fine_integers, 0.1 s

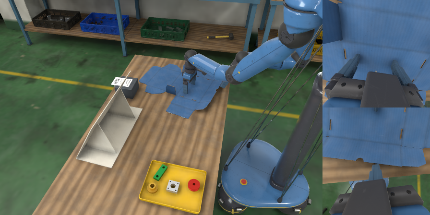R 382 -55 41, 34 8 -94, 35 -94 5, 0. L 570 31 15, 1 0 -100, 1 -100 0, 94. Base. Camera 30 1171 1027, 40 -61 -69, -85 -52 -4
38244,-5477,4105,-30284,-5576,-5488,0,57010,3087,1537,-31403,-157,-112,9377,0,0,0

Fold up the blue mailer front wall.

37937,-5447,3668,-30395,-5671,-5826,5,57136,3093,1289,-31403,-127,-193,9384,48,17,3
